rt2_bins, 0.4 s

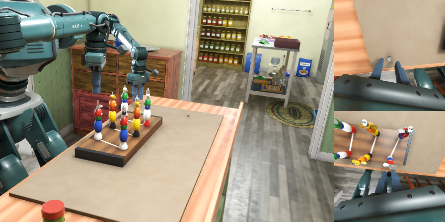R 383 -100 218, -1 0 -100, 35 -94 0, 12. L 342 366 55, 0 0 -100, -33 -94 0, 31. Base. Camera 877 -997 508, -26 91 -33, 95 29 6

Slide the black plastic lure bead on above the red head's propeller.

0 131 127 121 128 128 128 254 128 128 128 128 128 128 182 128 128 128
